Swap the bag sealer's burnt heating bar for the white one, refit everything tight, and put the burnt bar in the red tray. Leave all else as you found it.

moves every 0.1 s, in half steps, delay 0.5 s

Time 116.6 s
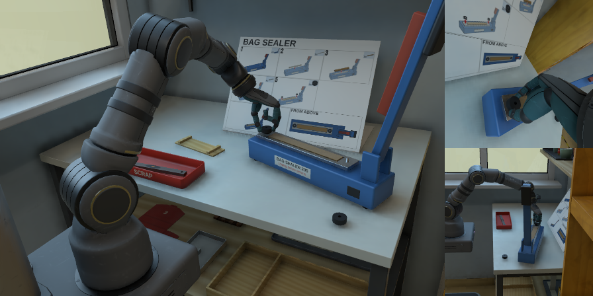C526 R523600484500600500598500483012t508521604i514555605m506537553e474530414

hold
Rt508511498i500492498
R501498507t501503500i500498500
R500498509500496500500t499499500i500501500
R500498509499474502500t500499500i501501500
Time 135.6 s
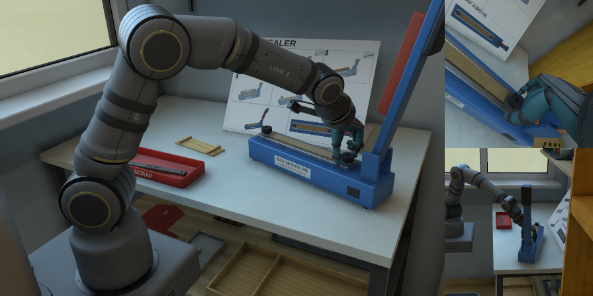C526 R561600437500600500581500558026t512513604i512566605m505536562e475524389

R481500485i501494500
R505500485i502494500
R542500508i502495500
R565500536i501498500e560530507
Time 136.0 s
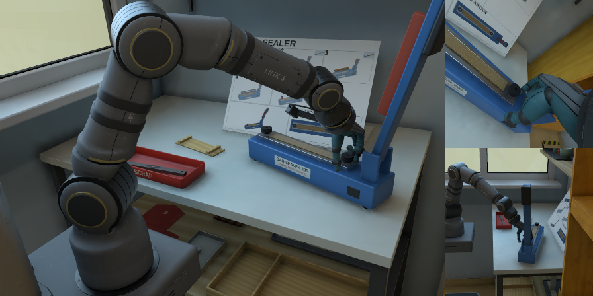C526 R559600432500600500582500558027t512513604i512569605m505536562e474523387

R547500556i500501500e550526516
R514500557i499502500
R485498537
R475498511
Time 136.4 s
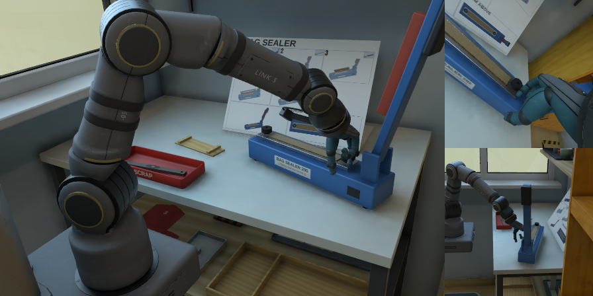C526 R557600429500600500581500558025t512513604i513564605m505536562e470521386

R482500485i500501500
R492500470
R490500463
R482500461
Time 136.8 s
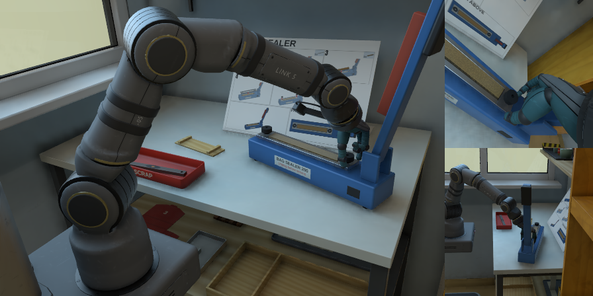C526 R563601437499600500581501559025t512513604i513564605m505536562e478525388

R469500471i500496500
R464500482i501494500
R481500485i501493500
R505500485i502493500
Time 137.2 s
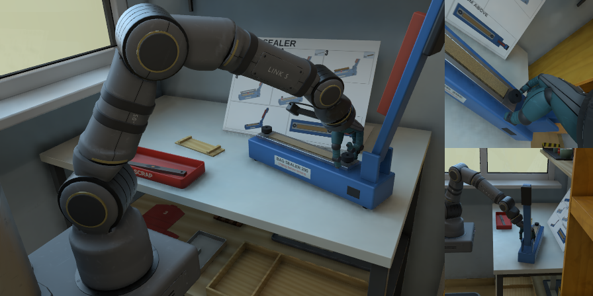C526 R560600434500600500581500559027t512513604i512569605m505536562e475523387

R541500507i502495500
R563500535i501499500
R547500556i500502500
R513500559i499503500
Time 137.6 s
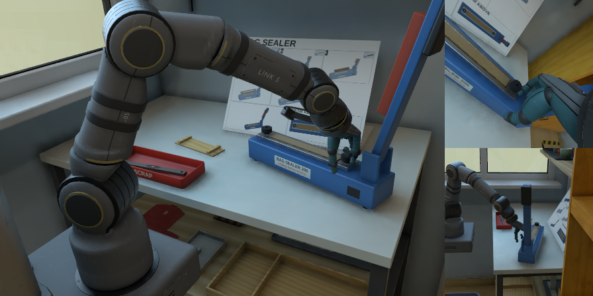C526 R557600430500600500581500558027t512513604i511568605m505536562e471522386

R485500537
R475500511
R483500484
R491498465
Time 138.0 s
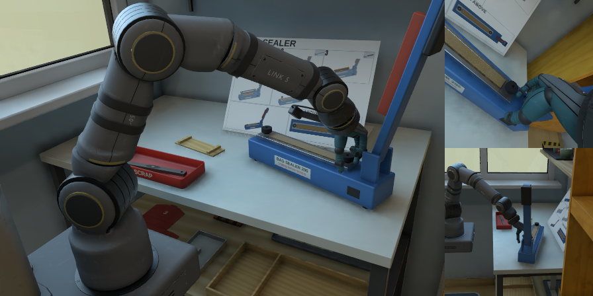C526 R562600432499600500581500559024t512513604i513563605m505536562e475523386

R485500460
R476500461
R482500468i501495500
R501500478
